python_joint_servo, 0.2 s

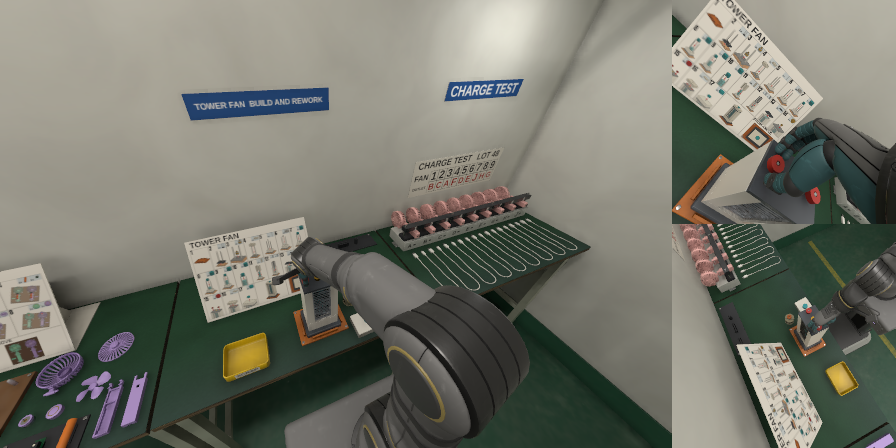R joints -3 -5 9 126 -23 26 35, 452 59 255, -1 0 -100, 99 -11 -1, 28, tips 12 19 104, 20 60 105, 5 60 105. Torso joints 569. Base. Camera 20 128 776, 75 -29 -60, -36 -93 0
arm.servo_j([-0.044, -0.094, 0.149, 2.202, -0.393, 0.456, 0.613])
arm.gripper.move(0.028)
arm.move_thumb(0.012, 0.019, 0.104)
arm.move_index(0.020, 0.060, 0.105)
arm.move_middle(0.005, 0.060, 0.105)
torso.move(0.569)
base.move(0.000, 0.000, 0.000)

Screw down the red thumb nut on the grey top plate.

arm.servo_j([-0.163, -0.087, -0.088, 2.194, 0.224, 0.414, -0.333])
arm.move_thumb(0.012, 0.019, 0.105)
arm.move_index(0.020, 0.060, 0.106)
